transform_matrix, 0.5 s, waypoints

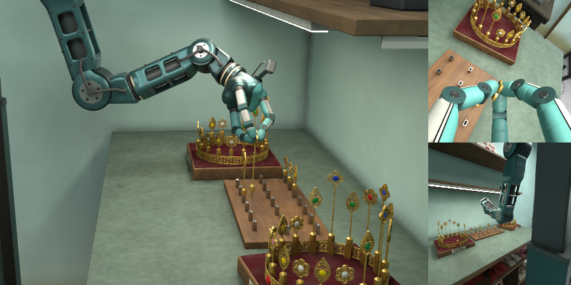R 505 -210 201, 8 -80 -59, -99 -11 1, 1, tips 0 -10 153, 7 4 150, -6 4 151. Base. Camera 305 -1393 534, 10 95 -28, 100 -9 1
matrix: 0.074 -0.994 0.080 0.505 -0.588 -0.108 -0.802 -0.210 0.805 0.012 -0.593 0.201; gripper: 0.001; thumb: 0.000 -0.010 0.153; index: 0.007 0.004 0.150; middle: -0.006 0.004 0.151
base: 0.000 0.000 0.000

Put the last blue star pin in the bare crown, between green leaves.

matrix: 0.422 -0.762 0.491 0.544 -0.486 -0.647 -0.587 -0.132 0.765 0.009 -0.644 0.245; gripper: 0.000; thumb: 0.000 0.005 0.144; index: -0.001 -0.005 0.144; middle: 0.003 -0.005 0.144
